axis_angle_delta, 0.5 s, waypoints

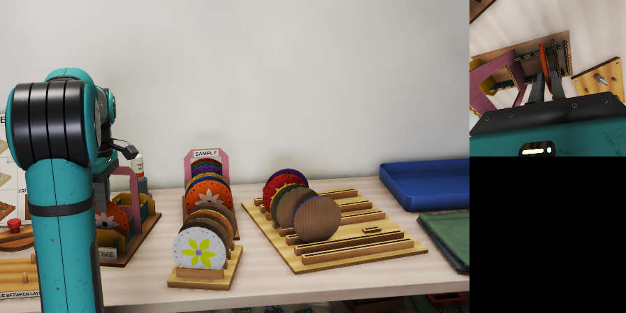R 627 21 116, -1 0 -100, -96 27 1, 14. Camera -861 -190 716, 95 -6 -32, -7 -100 -3

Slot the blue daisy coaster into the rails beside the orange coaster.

position: -0.1 -1.2 5.1; rotation: -0.03 -0.11 -0.99 4.0
